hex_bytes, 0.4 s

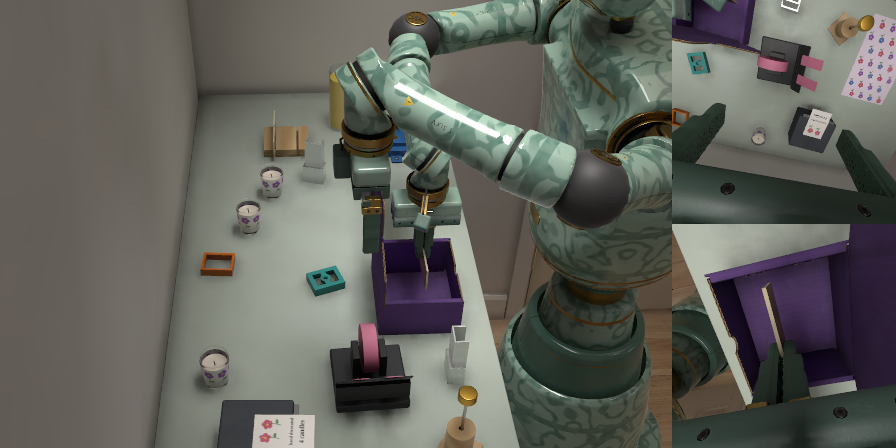R 153 1043 1141, 1 100 -1, -100 1 -6, 2. L 44 795 940, 0 100 0, 7 0 -100, 110. Base. Camera 1170, 0 65 76, 100 0 0

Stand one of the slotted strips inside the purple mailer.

80289CA828037FD835FF3800800800800800800000800800800
